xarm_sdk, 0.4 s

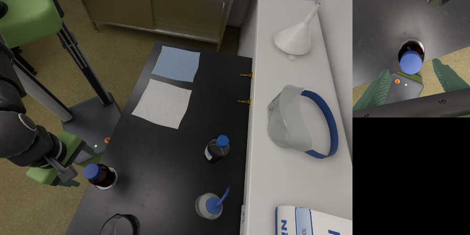R 686 101 191, 0 0 -100, 60 -80 0, 77. Camera 907 276 696, -40 25 -88, 51 86 1
arm.set_servo_cartesian([686.4, 101.4, 191.0, -179.9, -0.2, 37.1])
arm.set_gripper_position(598)

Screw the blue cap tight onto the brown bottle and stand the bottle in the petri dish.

arm.set_servo_cartesian([686.2, 101.4, 212.9, -179.9, -0.2, 37.1])
